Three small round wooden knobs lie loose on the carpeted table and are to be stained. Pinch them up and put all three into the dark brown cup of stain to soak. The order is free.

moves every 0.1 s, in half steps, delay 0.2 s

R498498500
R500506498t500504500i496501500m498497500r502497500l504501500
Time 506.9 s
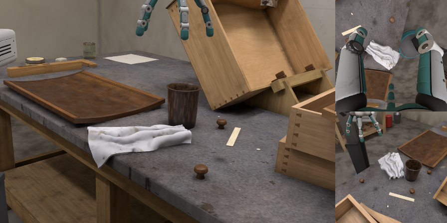C518 R502520477500600500400500504158t500410647i585472647m553573647r447573647l415472647e410415463

R506520496498502500500t500507500i493502500m496494500r504494500l507502500
R512536492496506500500t500510500i491503500m494492500r506492500l509503500
R516548491494510498500t500510500i491503500m494492500r506492500l509503500
R520560489492514498500t500508500i491503500m494492500r506492500l509503500
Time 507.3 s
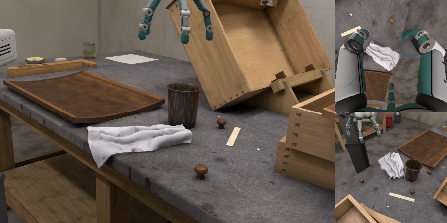C518 R502522477500600499400500505155t500414647i581473647m550569647r450569647l419473647e412416463

R522568489490518498500t500506500i490503500m494492500r506492500l510503500
R526570487492518496500t500505500i490504500m494491500r506491500l510504500
R527570485494516496500t500506500i490504500m494491500r506491500l510504500
R525570481498514498500t500507500i490503500m494491500r506491500l510503500
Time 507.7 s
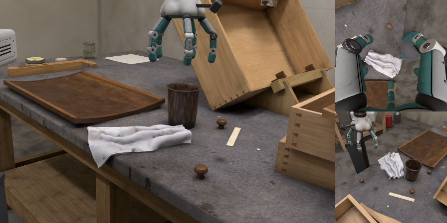C518 R508537474500600493401502517128t500427647i568478647m542558647r458558647l432478647e421421464

R525570477500510498500t500507500i489503500m493491500r507491500l511503500
R525568475502508498500t500508500i489503500m493491500r507491500l511503500
R527566475504508498500t500508500i489504500m493491500r507491500l511504500
R527568475506508498500t500509500i489504500m493491500r507491500l511504500
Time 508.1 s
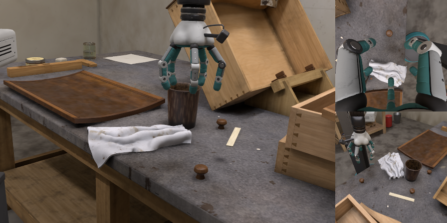C518 R514553470501600492404503526104t500435647i555482647m534547647r466547647l445482647e432428465

R525568475506506498500t500508500i489504500m493491500r507491500l511504500
R525568475506506500500t500509500i489503500m493491500r507491500l511503500
R525568477506504500500t500510500i494502500m497495500r503495500l506502500
R521566479506504498500t500511500i496501500m498496500r502496500l504501500
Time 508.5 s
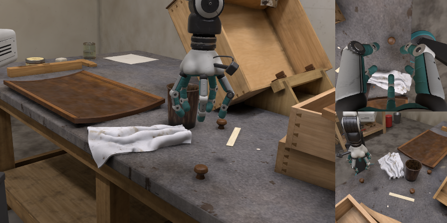C518 R521569464500600496405501532079t500446647i542486647m526536647r474536647l458486647e442438462

R517562483504504498500t500511500
R510550488t500505498i492503497m495493497r505493497l508503497
R504536494t500515495i478507491m486481491r514481491l522507491
R502522498t500502499i498501499m499499499r501499499l502501499
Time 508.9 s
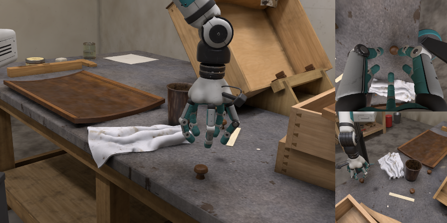C518 R525583460500600500406500535062t500459647i537488647m523531647r477531647l463488647e451449459

R500510500t500499502i508498503m505507503r495507503l492498503
hold
Rt500498501
hold
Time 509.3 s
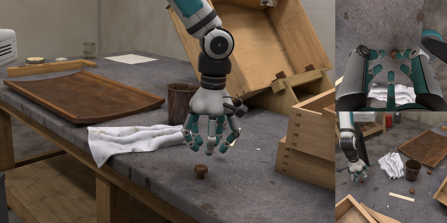C518 R526588459500600499406500535054t500463646i532490646m520527646r480527646l468490646e454453459

hold
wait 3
R496496500
hold
hold
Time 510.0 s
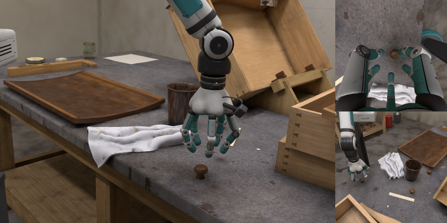C518 R526588459500600499406500535060t500462646i536489647m523531647r477531647l464489647e454453459

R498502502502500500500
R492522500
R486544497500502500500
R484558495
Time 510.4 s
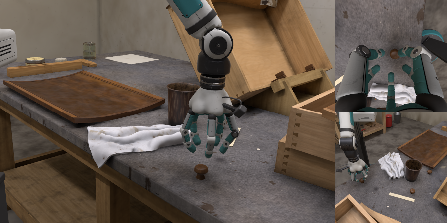C518 R526588460500600500406500535060t500462646i536489647m523531647r477531647l464489647e454453459

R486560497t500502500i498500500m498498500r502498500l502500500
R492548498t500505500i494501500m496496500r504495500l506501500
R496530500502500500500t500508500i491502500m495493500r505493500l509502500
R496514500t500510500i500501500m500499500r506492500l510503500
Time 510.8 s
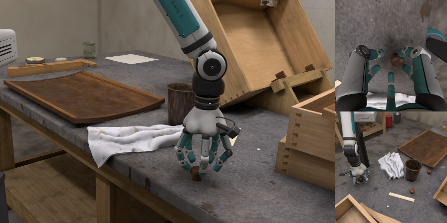C518 R523601459500600500406500535058t500463646i535489647m522530647r478530647l465489647e457459458

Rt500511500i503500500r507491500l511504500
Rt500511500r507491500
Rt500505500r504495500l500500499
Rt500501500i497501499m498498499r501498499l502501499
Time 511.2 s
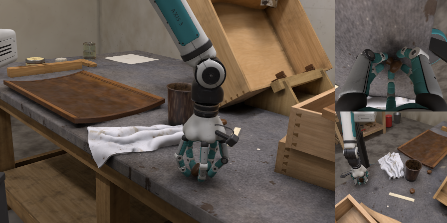C518 R523604459500600501406499535042t500474647i533490647m520528647r484522647l475492647e459462458

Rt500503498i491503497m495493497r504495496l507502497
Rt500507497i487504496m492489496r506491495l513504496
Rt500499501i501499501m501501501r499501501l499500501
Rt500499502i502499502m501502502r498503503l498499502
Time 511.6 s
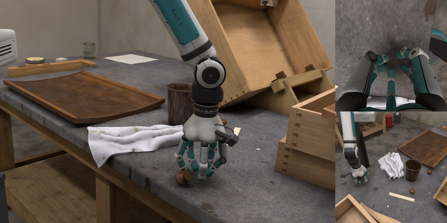C518 R523604459500600501406499535029t500481646i529491645m518524645r490514645l482494645e459462458

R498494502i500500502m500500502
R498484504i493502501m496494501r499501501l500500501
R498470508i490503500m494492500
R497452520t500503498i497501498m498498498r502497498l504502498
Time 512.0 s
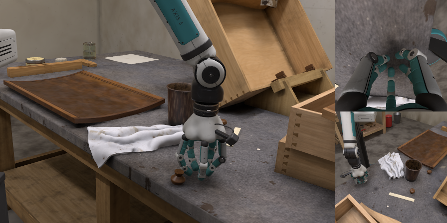C518 R523603459500600501406499535028t500481647i527491647m517523647r489515647l482494646e459462458

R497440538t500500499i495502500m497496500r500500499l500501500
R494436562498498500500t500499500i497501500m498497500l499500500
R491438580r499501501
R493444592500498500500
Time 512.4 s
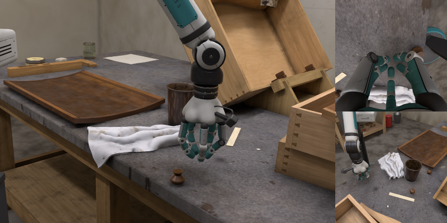C518 R522593465500600501406500535022t500482646i520493647m513518647r490514646l483495646e455455460

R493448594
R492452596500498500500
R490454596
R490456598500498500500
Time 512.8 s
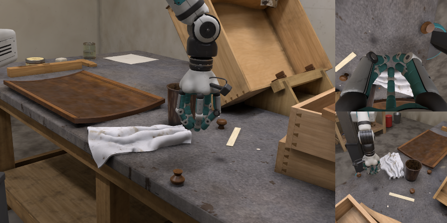C518 R521581485500600500406500534022t500481646i518494646m511515646r489515647l482494646e449447470

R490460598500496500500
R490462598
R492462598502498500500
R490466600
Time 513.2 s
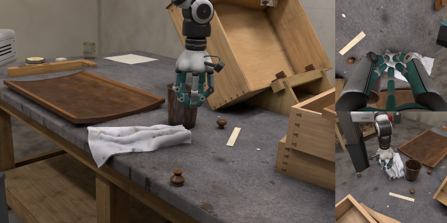C518 R519573504500600499405501532022t500481646i518494646m511515646r489515647l482494646e445444480

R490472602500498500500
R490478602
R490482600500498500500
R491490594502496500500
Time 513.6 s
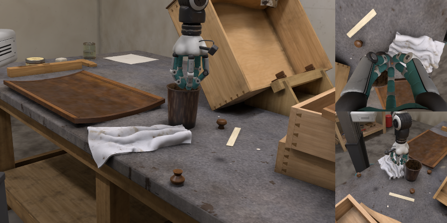C518 R517565529501600499405501530022t500481646i518494646m511515646r489515647l482494646e442445489

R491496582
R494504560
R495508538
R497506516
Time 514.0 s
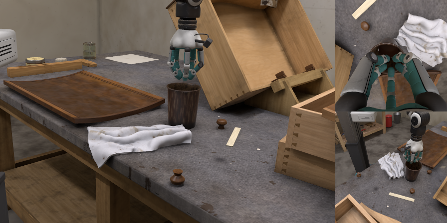C518 R516564549500600499404501529022t500481646i518494646m511515646r489515647l482494646e441451499

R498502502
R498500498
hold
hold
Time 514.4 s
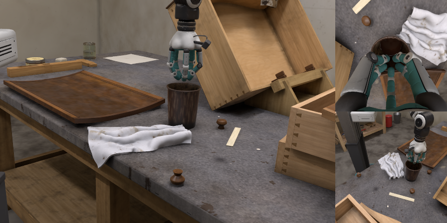C518 R515565552500600500404500529022t500481646i518494646m511515646r489515647l482494646e441454501

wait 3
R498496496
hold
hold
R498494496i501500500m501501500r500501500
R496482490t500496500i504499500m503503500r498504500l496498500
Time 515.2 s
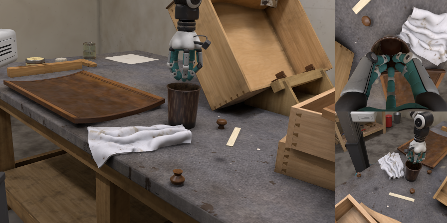C518 R515565552500600500404500529022t500481646i518494646m511515646r489515647l482494646e441454501

R497470478t500492500i507498500m505506500r496506500l493497500
R494474450t500490500i510497500m506508500r494508500l490497500
R493486424500502500500t500489500i511496500m507509500r493509500l489497500
R491500408500504502500t500489500i511496500m507510500r493510500l489496500
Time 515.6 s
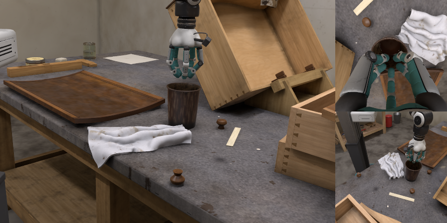C518 R515562550500600500404500529029t500477646i521493646m513518646r487518647l479493646e440451500

R490512398t500492500i509497500r494508500l491497500
R490520394500502500500
R490520396498504500500
R490522396498504500500
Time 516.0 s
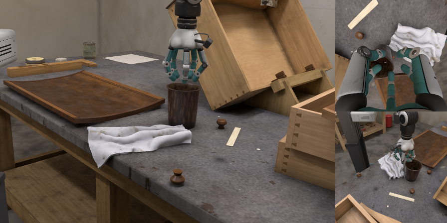C518 R514562531500600500405500530055t500464646i534489646m521528646r479529647l466489646e439443491

R490524396
R490522396500504500500
R490524396
R490524396
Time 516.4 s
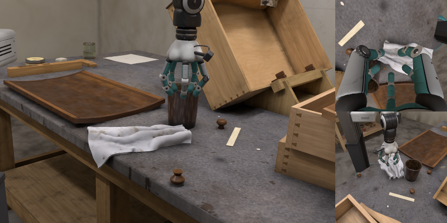C518 R512568508500600500405500532059t500462647i536488646m522530646r478531647l464488646e440439481

R490524398498502500500
R490524398498504500500
R490526398500504500500
R490528398500504500500
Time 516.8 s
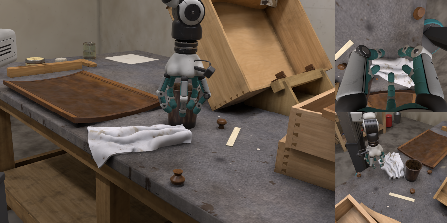C518 R511573485500600500406500535060t500462647i536488646m522530646r478531647l464488646e441438471

R490530400
R489532410498502500500
R493534424
R494532448498502498500
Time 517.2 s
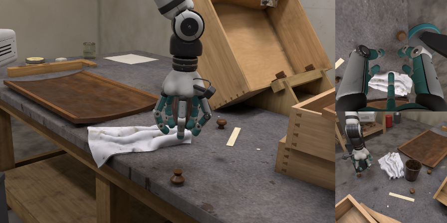C518 R509580463499600500407499537060t500462647i536488646m522530646r478531647l464488646e444439460

R495528470
R497518486
R500506496500500500500
hold
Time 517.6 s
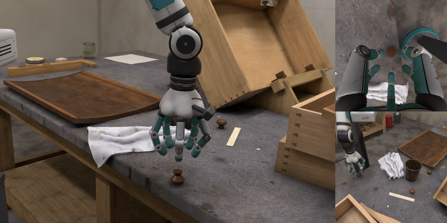C518 R508587450500600500408500538060t500462647i536488646m522530646r478531647l464488646e447443454

hold
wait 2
R498500504
hold
hold
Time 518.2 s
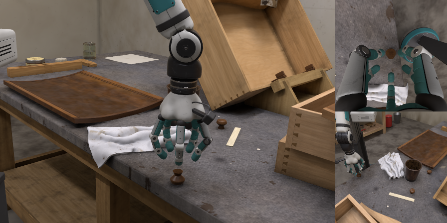C518 R508588449500600500408500538060t500462647i536488646m522530646r478531647l464488646e448444453

R498498502
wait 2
R498518502
R496538504
R496548504
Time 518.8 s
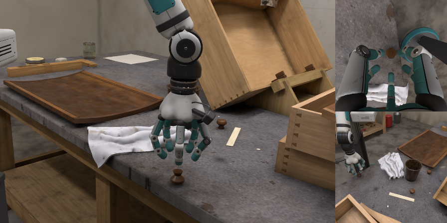C518 R508588450500600500408500538060t500462647i536488646m522530646r478531647l464488646e448444453

R498548502t500502500i499500500m499499500r501499500l501500500
R498538502500502498500t500505500i496501500m497497500r503496500l504501500
R498524502t500508500i492503500m495494500r505493500l507502500
R498510500t500510500i490503500m494492500r506491500l510503500
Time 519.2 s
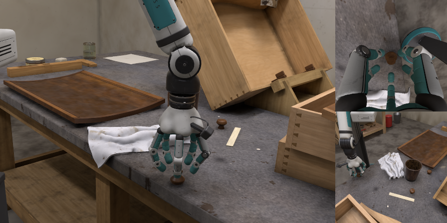C518 R508598450499600500408500538059t500463646i536488646m522530646r478531647l464488646e452450453

R498502500t500511500i489504500m494491500r507491500l511504500
Rt500511500i489504500m494491500r507490500l511504500
Rt500511500i489504500m493490500r507490500l511504500
Rt500506500i489504500m493491500r506491500l511503500
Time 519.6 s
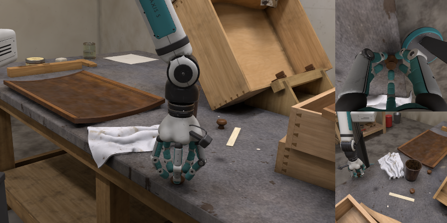C518 R508602450500600500408500539038t500474647i527491647m516522646r484522647l473491647e454453453

Rt500505500i495502500m497496500r503495500l505502500
Rt500504500i495501500m497496500r503496500l505502500
Rt500504498i495501497m497496497r503496497l504501497
R498498502t500506496i491503494m494492494r506492494l508502495
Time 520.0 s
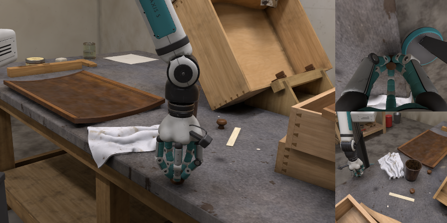C518 R508602450500600500408500539017t500483647i516495648m509514647r490513648l484495647e454453453

R498486504t500507495i490503493m494491493r507491493l509502494
R500472506t500506496i491503494l508503495
R499456520i491503495m495493495r506492494
R501444536500498500500
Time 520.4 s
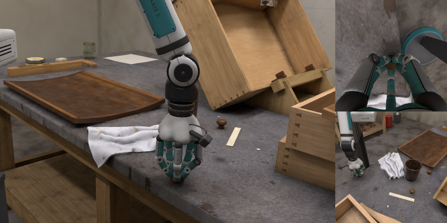C518 R508601451500600500408500539014t500485646i515495646m509513646r491512647l485495646e453452454

R504440558r506493495
R505442576500498502500
R505448588500498502500
R507454592500498500500
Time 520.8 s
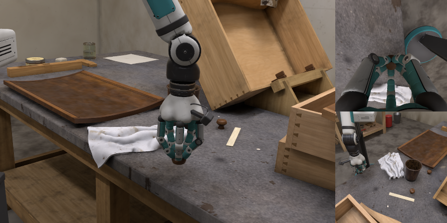C518 R509590458501600500408501538014t500485646i515495646m509512646r491512646l485495646e448444458

R507458594500496500500
R507460594
R507460594
R507462594502498500500
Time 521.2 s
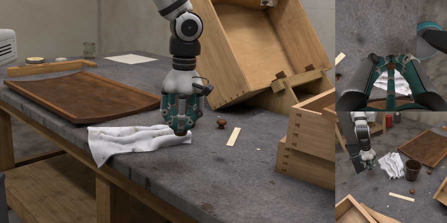C518 R510581476500600499407500537014t500485646i515495646m509512646r491512647l485495646e444440468

R507464594502496500500
R506466596500496500500
R504468596
R504470596502498500500
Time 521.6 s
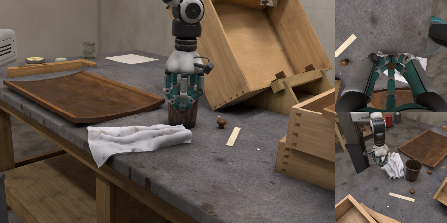C518 R512571499500600500406500535014t500485646i515495646m509513646r491512647l485495646e441439477

R506472596502496500500
R506476598
R506482598500498500500
R506484598502496500500
